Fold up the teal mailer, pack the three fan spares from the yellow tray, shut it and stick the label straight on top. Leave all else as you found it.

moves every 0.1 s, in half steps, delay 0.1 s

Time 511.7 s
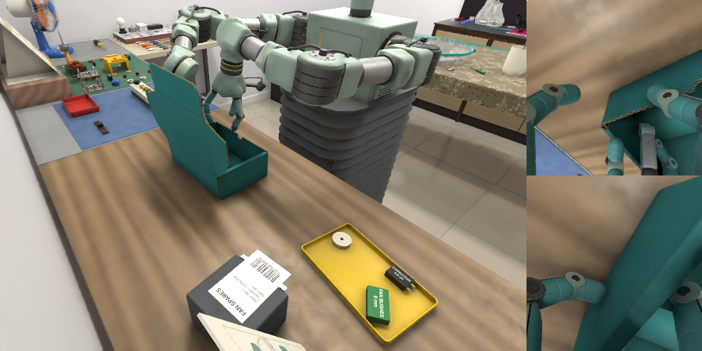C538 R449629446500600500564500424006t500483630i506505630m494505630e450556516 L474610461484598509562517424073t500545647i539477647m461479648e528558403

Rm499499501
Rt500500502m500499501
Ri500499501 L503498501
L503506503
Ri500499501m499500501 L503512503
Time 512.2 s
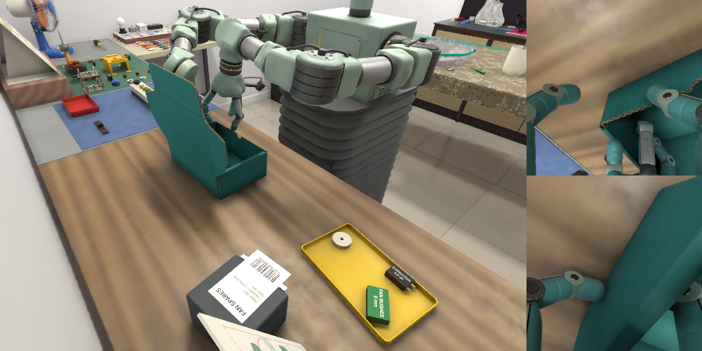C538 R449630447500600500564500423008t500481632i507505630m493505631e450556516 L474610461484598509563517424074t500545647i539477647m461478647e528558403

L503520503
Ri501500501 L503520501
Rt500499500i501500502 L504526499
L504530499m500499501
Rm500500501 L503530501
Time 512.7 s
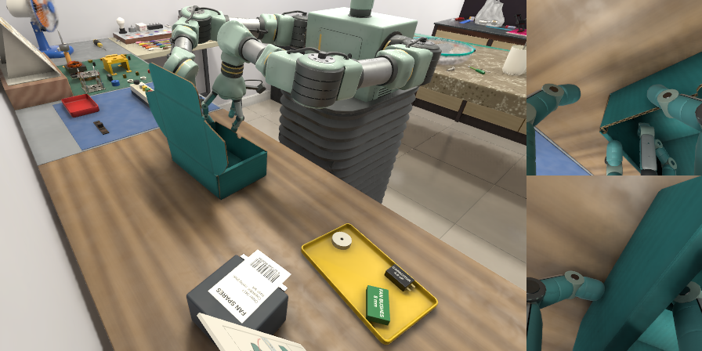C538 R449630447500600500564500423008t500481632i507505631m492505631e450556516 L473612461482598508562518424074t500545647i539477647m461478645e528560402

L503530501m500500503
Ri500500499 L503530501
Rm499500499 Lm500504504
Rt500498500i502501499m498501499 Lm500505504
Rt500497500i503502500m497502500 L506526500m501507504
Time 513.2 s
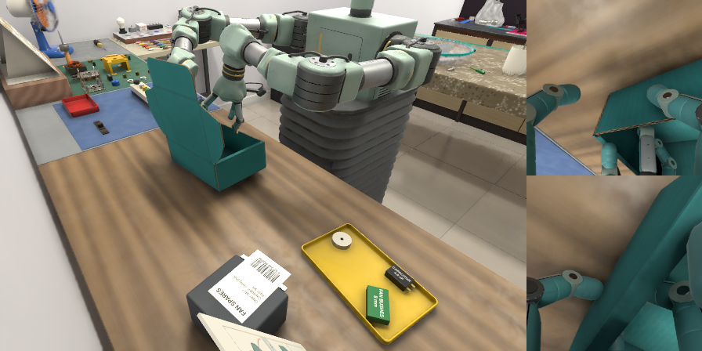C538 R449630447500600500564500423010t500480632i507505632m492505632e450557516 L473613461479597509562520424076t500545647i539477647m462470645e529561402

Rt500496500i504503500m496503500 Lm501510504
Rt500494500i510506501m491505501 Lm502515503
Ri510505501 Lm501514501
Rt500500501m494503501 Lm500503498
Rt500504500 Lm500499498
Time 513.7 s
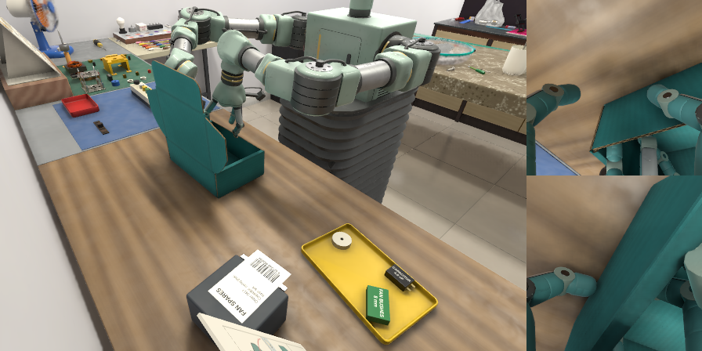C538 R448630447500600500564500423028t500472632i516510632m483510632e450557516 L473617461483598509562518424073t500545647i539477647m462479649e528563402

Rt500505500 Lm499497499
hold
hold
L502496499
L503490501
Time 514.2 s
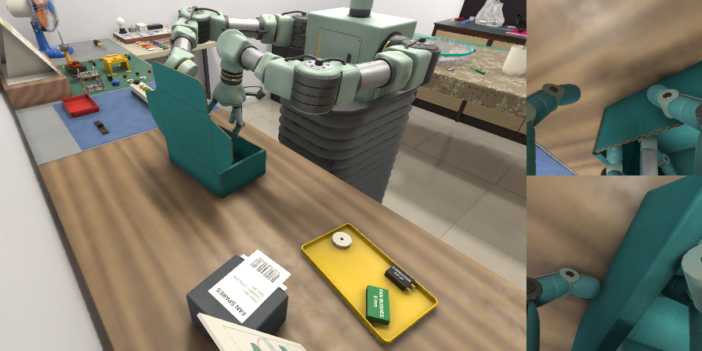C538 R449630447500600500564500423029t500477633i520511633m481511633e450557516 L474617461484598509563517424074t500545647i539477647m461478647e528563403

L503478501
L503464501
L502452499
L502448499
L504462499
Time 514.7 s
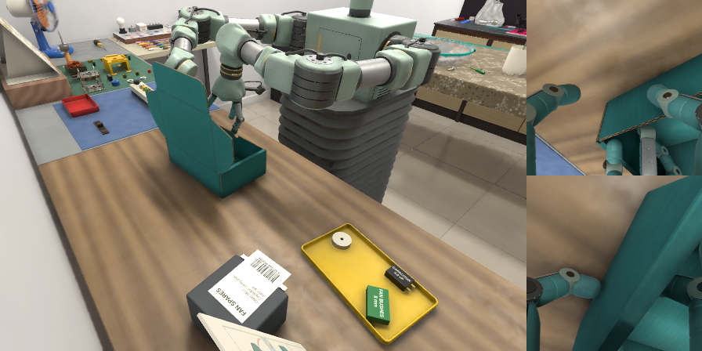C538 R449630447500600500564500423029t500477633i520511633m481511633e450557516 L474612461484598509563517424074t500545647i539477647m461478647e528559403

L504480500
hold
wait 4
R503496503
hold
hold
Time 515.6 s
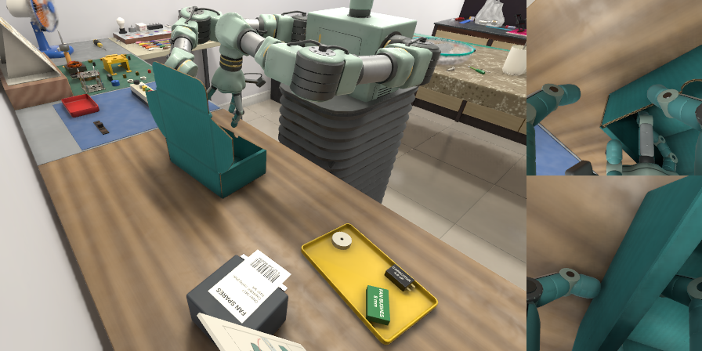C538 R449630447500600500564500423029t500477633i520511633m481511633e450557516 L474608461484598509563517424074t500545647i539477647m461478647e528556403

hold
Rt500495500i504503500m495503500 L503490475498496494500t500496496i496503496m504502496
Rt500489502i512507504m488507504 L503484447495494487500t500491499i489507498m511506498
Rt500487508i515508510m485509510 L504476417492490484500t500497497i497502497m502501497
R504494500t500488509i511506509m488507509 L506474405491490482500t500492498i490506497m510506497
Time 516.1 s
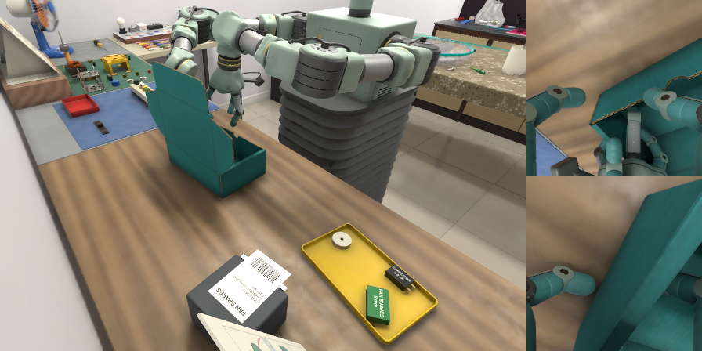C538 R449630447500600500564500423045t500470634i527516635m473515636e449557517 L474607456488599507565513425060t500539645i533481644m467481645e529555402

R504480500 L507470396491490482500t500484494i481511492m519511492
R506458504m498501501 L506472401491490482500t500503499i504498499m496498499
R507428506 L505478431t500509501i511494502
R509406507 L504488466
R509392507t500499500 L503494492499500498500
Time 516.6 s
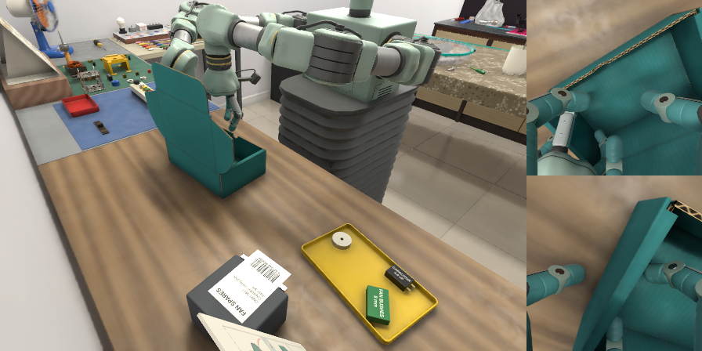C538 R449622448500600500564500423065t500460642i535520643m465521643e450553518 L475602437499600500571501429058t500538642i532482642m468482642e534547398

R509394512500498500500
R498418527500486500500
R485446544502472499500
R476468559502460499500
R472474565500456500500
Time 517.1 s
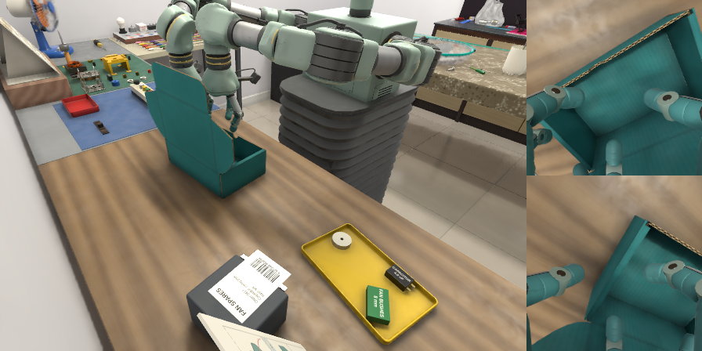C538 R448605453500600500571500430065t500460643i535520643m465521643e451541523 L475601436500600500571500429064t500540643i535480643m465480642e534546398

R474474564500456500500
R474474564500458500500
R473474562500458500500
R473476562501458502500
R472476560501456502500
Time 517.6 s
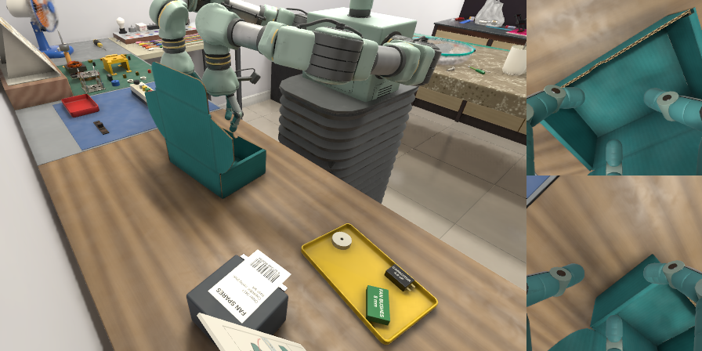C538 R442600467500600499590499457065t500460643i535520643m465521643e450538536 L475601436500600500571500429064t500540643i535480643m465480642e534546398

R474476560503456501500
R477478552500456500500
R484482541500460500500
R492488523500472500500
hold
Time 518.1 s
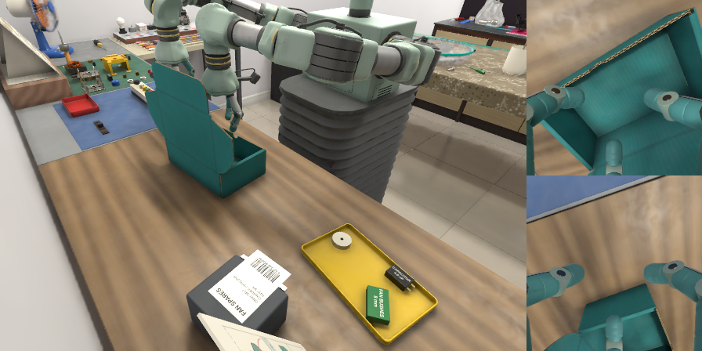C538 R436596478500600499599500487065t500460643i535520643m465521643e451535547 L475601436500600500571500429064t500540643i535480643m465480642e534546398

R503496501 L504498499
hold
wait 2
Lt500506503i505497502m495497503
Lt500520506i516490505m483490506
Lt500531505i524486505m476486505
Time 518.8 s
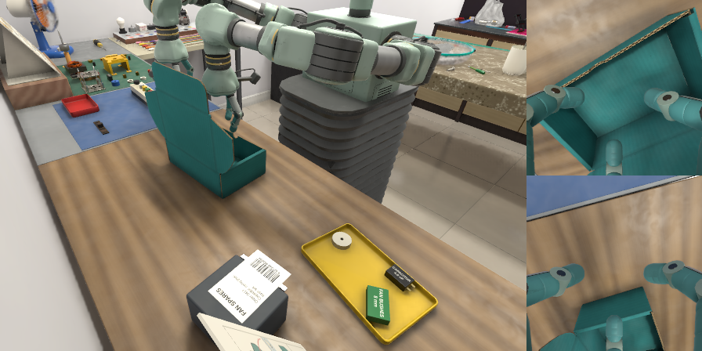C538 R436595479500600500600500491065t500460643i535520643m465521643e451535548 L475601436500600500571500429067t500542644i536479644m464479643e534546398

Lt500532501i528483501m472484501
Lt500519498i521488498m479488498
Lt500511498
Li504498499
Lt500502499m499499500
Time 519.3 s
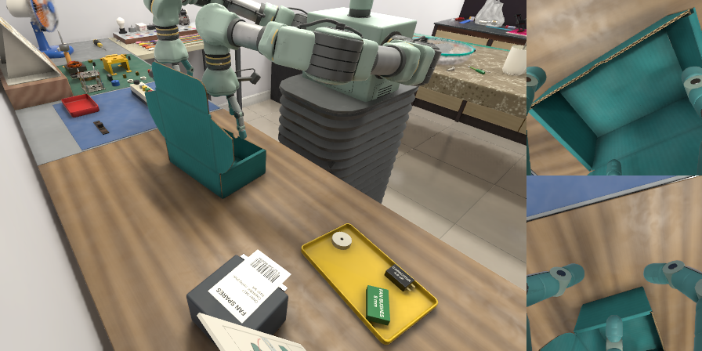C538 R436595479500600500600500491065t500460643i535520643m465521643e451535548 L475601436500600500571500429142t500580647i570460647m430460647e534546398

Lt500498500i499501500m501501500
L516498485t500489500i491505500m509505500
L537498464500504500500t500487500i489506500m511506500
L558498441t500489500i490506500m510506500
R504496499 L571498429500506500500t500493500i490506500m510506500
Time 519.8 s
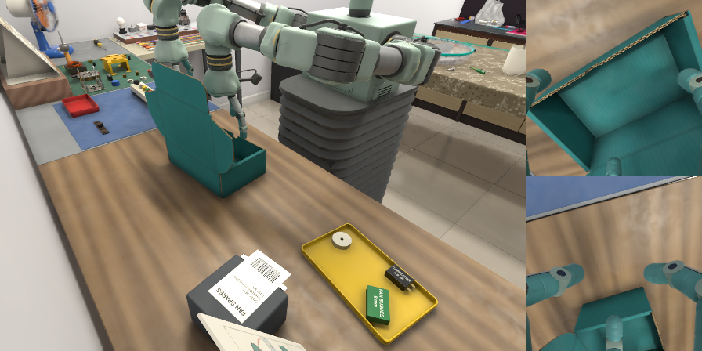C538 R436595479500600500600500491065t500460643i535520643m465521643e451535548 L477602434500600500570500429129t500572647i563464647m437464647e536546396

L574500426500506500500t500495500i490506500m510506500
L574500426500508500500t500495500i490506500m510506500
L572500427t500494500i490506500m510506500
L574498426500506500500t500493500i490506500m510506500
L574498426499506498500t500492500i490506500m510506500
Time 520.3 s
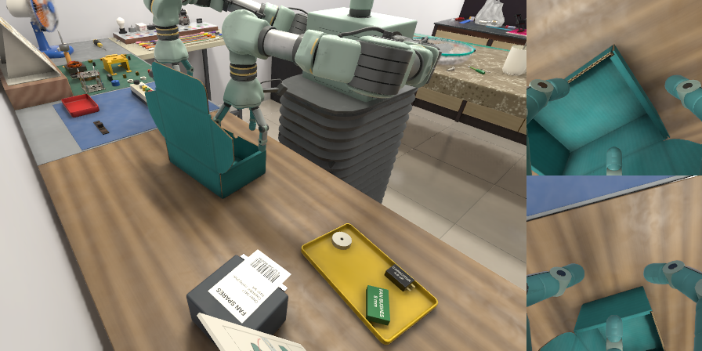C538 R436595479500600500600500491065t500460643i535520643m465521643e451535548 L491602418499600500567501425098t500562647i548473647m452472647e552546382

L574498426499506498500t500491500i490506500m510506500
L574500426499506498500t500491500i489506500m510506500
L571502425500506500500t500491500i490506500m511506500
L571502425500506500500t500489500i495503500m505503500
L571504425500506500500t500488500i496502500m504502500
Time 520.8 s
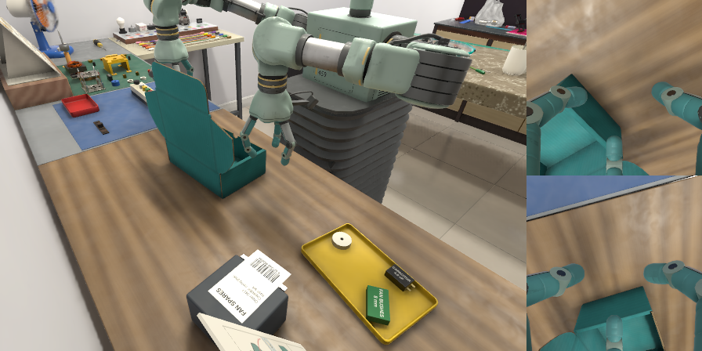C538 R436595479500600500600500491065t500460643i535520643m465521643e451535548 L507602402500600500563500423066t500548647i532482647m468481647e571547372

L571504425500506500500t500488500
L570506425500506500500t500491498i486508496m514508496
L569506424500506500500t500496500i499500500m501501500
L569508424499506498500t500499500
L568508422499508498500
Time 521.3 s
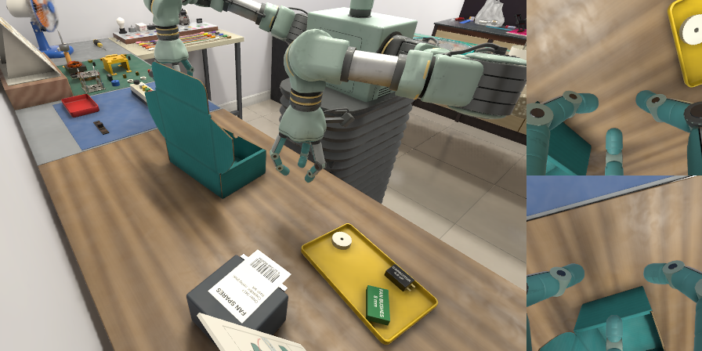C538 R436595479500600500600500491065t500460643i535520643m465521643e451535548 L522604385499600501559501420040t500532646i522487645m477487645e590548367

L566510422
L566508422498506501500m499499500
L567510424498506501500
L559508432498508501500
L549506444
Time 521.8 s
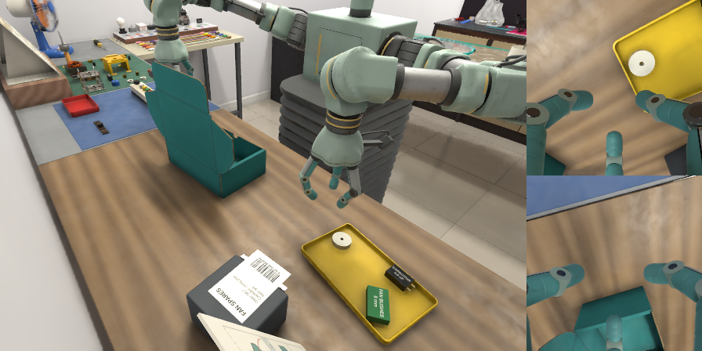C538 R436595479500600500600500491065t500460643i535520643m465521643e451535548 L536606368500600500555500417048t500533647i528484647m472484647e607551366

L532502466500504500500
hold
L506498498
hold
hold
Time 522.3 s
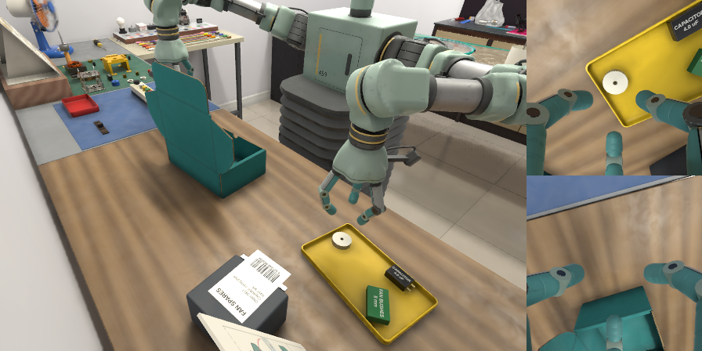C538 R436595479500600500600500491065t500460643i535520643m465521643e451535548 L543608360500600500553501415049t500533647i528484647m472484647e613552366

L501498502
hold
L499498503
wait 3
L501502502i501500500
L505526496t500502500i502499500m498499500
L509554490500502500500i502499500
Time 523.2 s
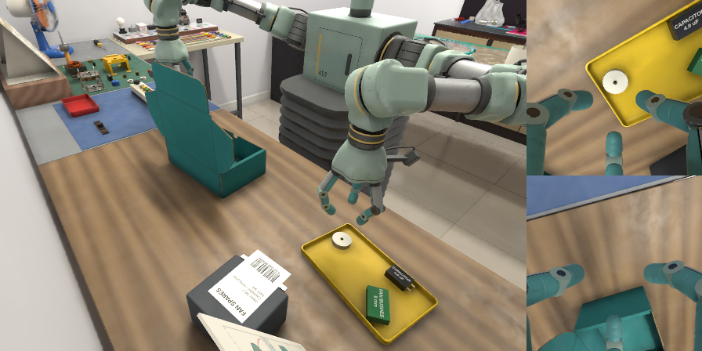C538 R436595479500600500600500491065t500460643i535520643m465521643e451535548 L543608360500600500553500415049t500533647i528484647m472484647e613552366

L508580488e500532496
L505588491
L503576497
L503556501
L503534503
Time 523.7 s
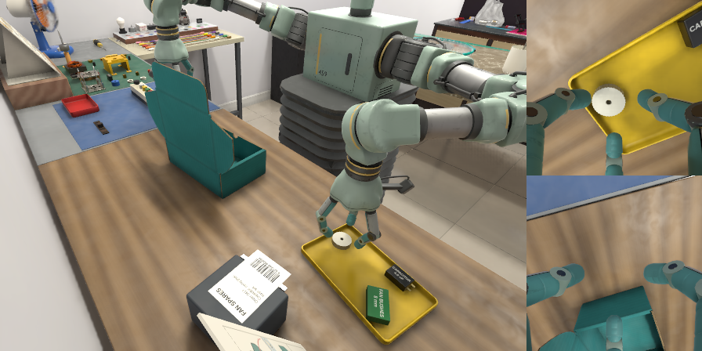C538 R436595479500600500600500491065t500460643i535520643m465521643e451535548 L544623358500600501552501415053t500535647i530483647m470483647e614558365

L501520504t500495500i496503500m504502500
Li495503500m505503500
L499502503t500495500i495503500
L498498505t500495500i495503500m505503500
Lt500495500i495503500m505503500
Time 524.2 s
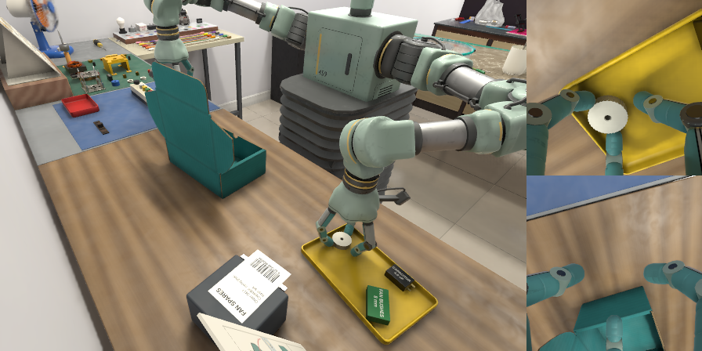C538 R436595479500600500600500491065t500460643i535520643m465521643e451535548 L544629358500600500552500415043t500530647i526485647m474485647e614561365

Lt500495500i499500500m501500500
L500498504t500495500
L500498504t500495500
L498496505t500495500
L500490504t500495500
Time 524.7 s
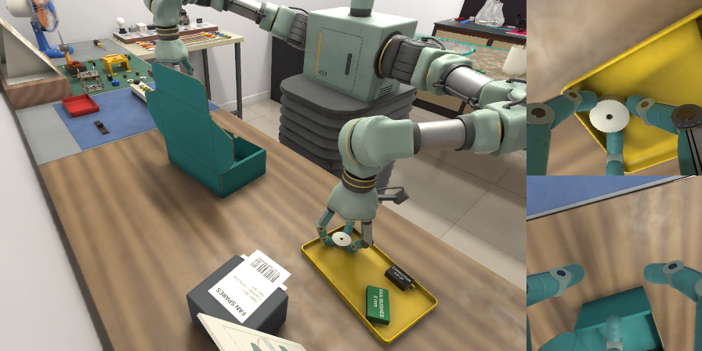C538 R436595479500600500600500491065t500460643i535520643m465521643e451535548 L543629359500600500552501415036t500522647i525487647m475486647e613561365

L500480504t500497500
L502460506t500497499i494504498m506504498
L505440507t500495497i489507496m511507496
L506420510t500492495i486508494m513508494
L507410512t500492496i487506495m513507495
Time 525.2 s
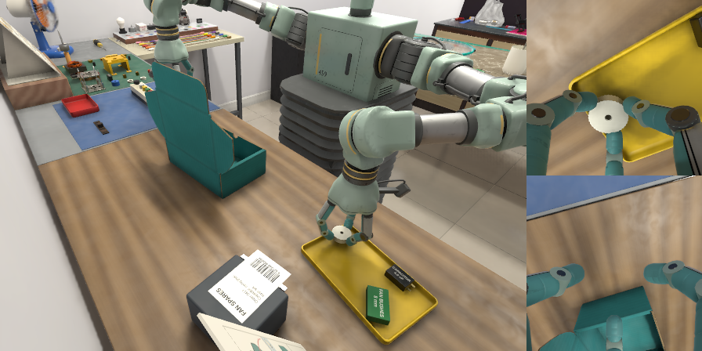C538 R436595479500600500600500491065t500460643i535520643m465521643e451535548 L543623359500600500552500415033t500519647i524487647m476487647e614559365

L506432509m512506495
L504462505499500498500
hold
hold
L501498502
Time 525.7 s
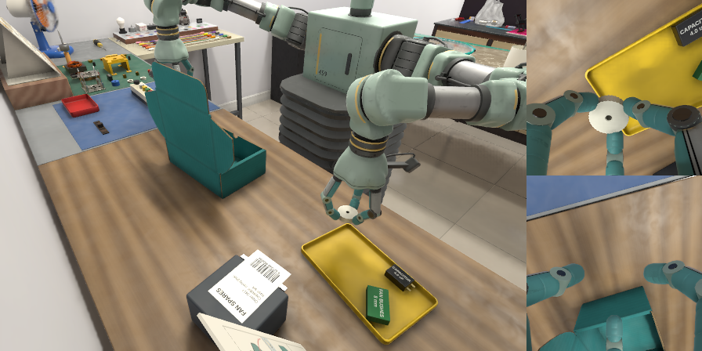C538 R436595479500600500600500491065t500460643i535520643m465521643e451535548 L544611361500600500552500415032t500518646i523487647m476487646e615554366

L498496505
L483492524
L464486544499498503500
L440480571
L425474587499498503500e416480499
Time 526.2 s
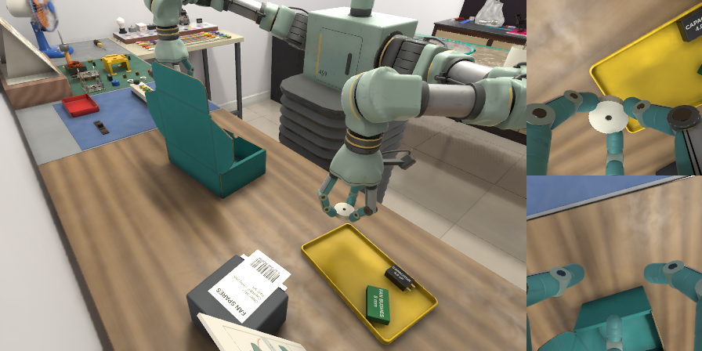C538 R436595479500600500600500491065t500460643i535520643m465521643e451535548 L542611363500600500553500415032t500518646i523487647m476487646e612553366

L414470598498498501500e402474502
L413470601e395474507
L413472601499498503500
L412476599499498503500
L409480598499498503500m513505495
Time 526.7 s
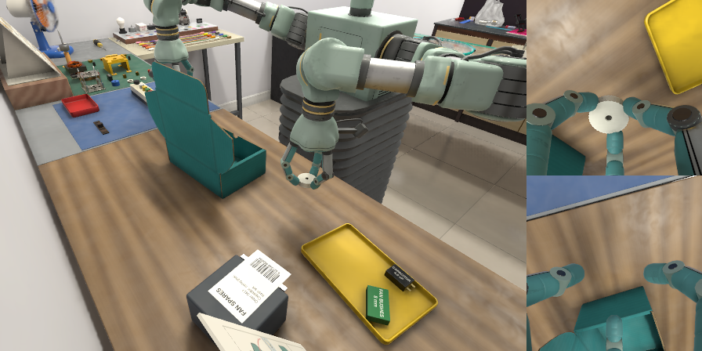C538 R436595479500600500600500491065t500460643i535520643m465521643e451534548 L524605383499600498554499416032t500518646i523487647m476487646e593548366

L407484597499498503500
L406488595499498503500
L403492594499496503500
L403494594
L403496592499498503500
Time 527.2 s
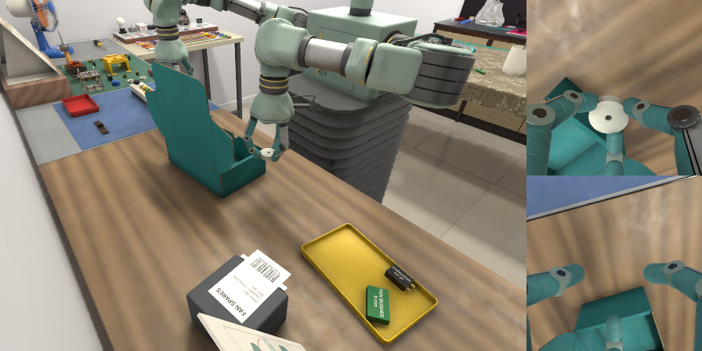C538 R436595479500600500600500491065t500460643i535520643m465521643e451534548 L503602404498600497555499417032t500518646i523487647m476487646e567546374

L403496592
L405498591497498503500
L405498591
L404498589499498503500
L402498590500498504500
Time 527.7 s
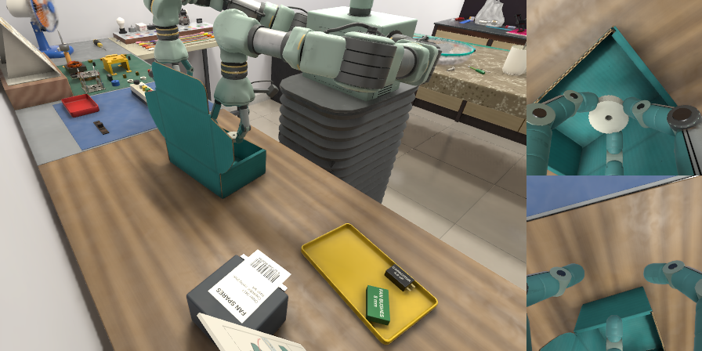C538 R436595479500600500600500491065t500460643i535520643m465521643e451534548 L482602424497600496557498418032t500518646i523487647m476487646e543545389

L406502584500498504500
L420524559
L437548527499498503500
L465568503
L486574497
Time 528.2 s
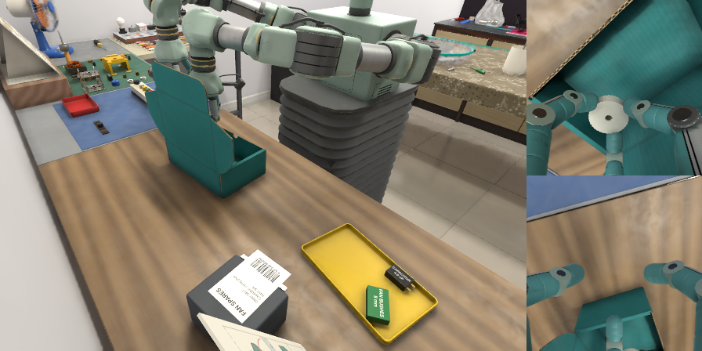C538 R436595479500600500600500491065t500460643i535520643m465521643e451534548 L462606440496600495558498419032t500518646i523487647m476487646e526548408

L499576496
L504572500
L504562500
L503550501
L502534499
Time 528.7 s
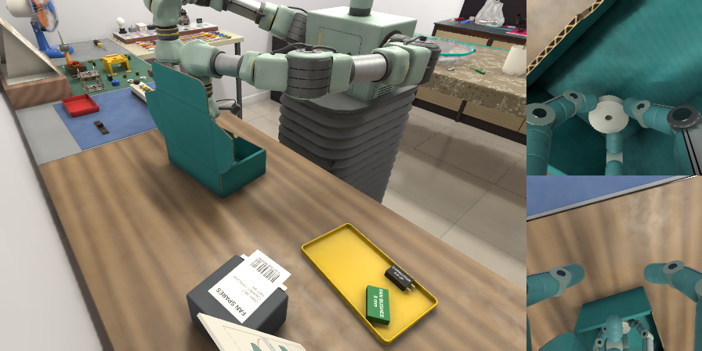C538 R436595479500600500600500491065t500460643i535520643m465521643e451534548 L460622439495600495558499419032t500518646i523487647m476487646e524559408

L504522499
L504510499
L504506500
hold
hold
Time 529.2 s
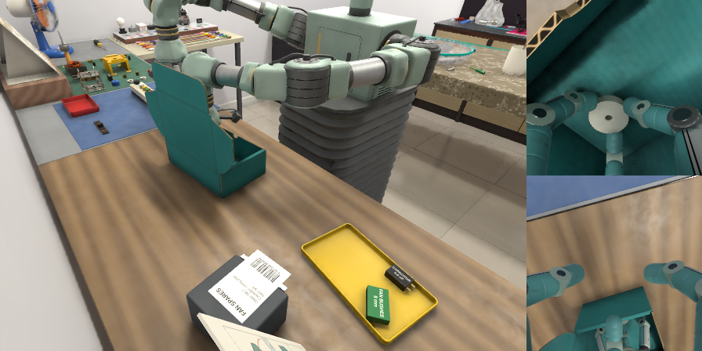C538 R436595479500600500600500491065t500460643i535520643m465521643e451534548 L460628439495600495558499419032t500518646i523487647m476487646e524563408

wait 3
L504496499
hold
L506496498
Lt500493497i487505495
hold
hold
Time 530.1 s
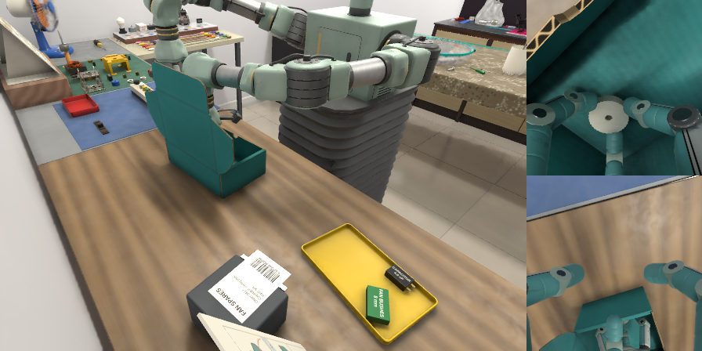C538 R436595479500600500600500491065t500460643i535520643m465521643e451534548 L460628439495600495558499419032t500518646i523487647m476487646e525563408

L502496499t500495498i490504497m510504497
Lt500498499i497501499m503501499
L502492499t500501500i501500500m499500500
L503490501t500502500i502499500m498499500
L504484500t500503500i502499500m498499500
L504476500t500504500i503498500m497498500
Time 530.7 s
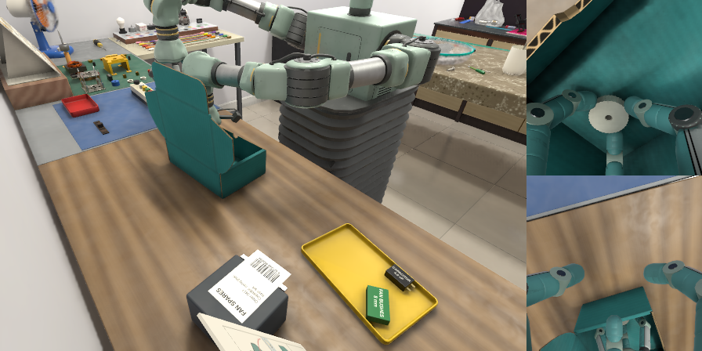C538 R436595479500600500600500491065t500460643i535520643m465521643e451534548 L460627439495600495558499419036t500520646i525486647m474486647e525562408

L504458499t500516501i509494500m491494500
L502436499i507495500m493495500
L502412499t500511500i504497500m497498500
L507396502
L525400503
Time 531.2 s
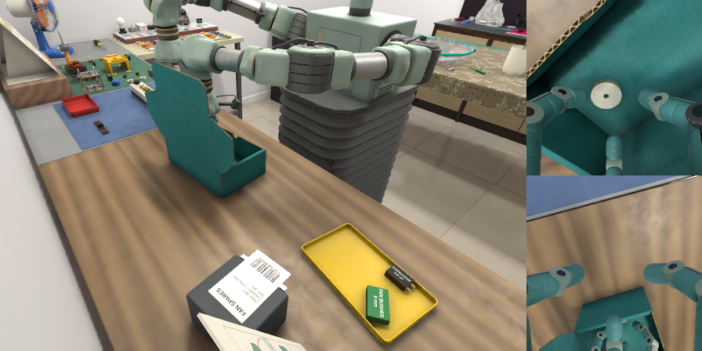C538 R436595479500600500600500491065t500460643i535520643m465521643e451534548 L460616439495600495558499419059t500536647i533481647m467481647e525556408

L547416499t500497500i497502500m504502500
L569448473t500496499i495503498m505503498
L584474446502498499500t500498500i497501500m503501500
L594492422t500497499i495503499m504502499
L599498412501496497500t500500501i500500501m500500501
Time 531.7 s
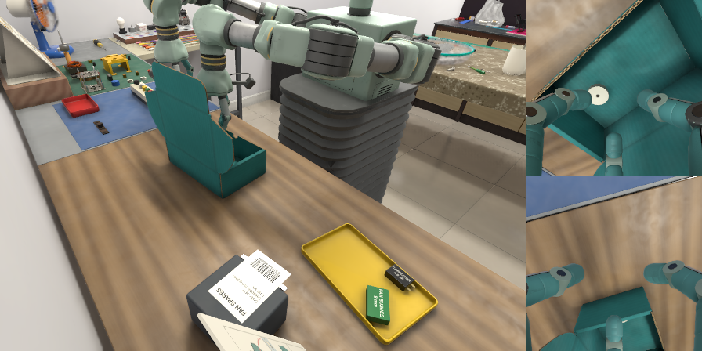C538 R436595479500600500600500491065t500460643i535520643m465521643e451534548 L471602434495600495559499419051t500534646i529483646m471483646e532545401

L602498410501496497500
L602498410501496497500t500501500i502499500
L602496410
L602498409501498497500
L598498406501496497500
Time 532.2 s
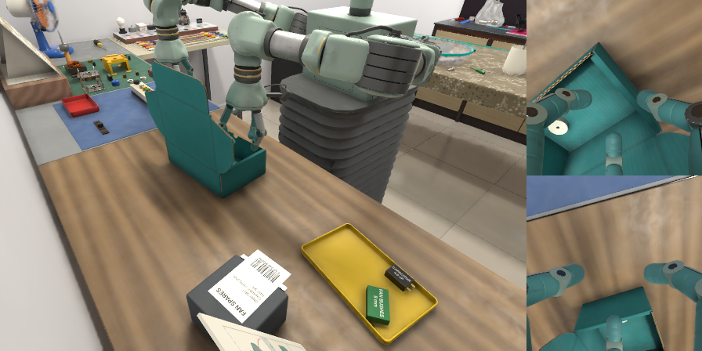C538 R436595479500600500600500491065t500460643i535520643m465521643e451534548 L493602414496600496561499420051t500534646i529483646m471483647e553545381

L595500403
L592500400501496497500
L588500397
L583502394501498497500
L578502392502498499500
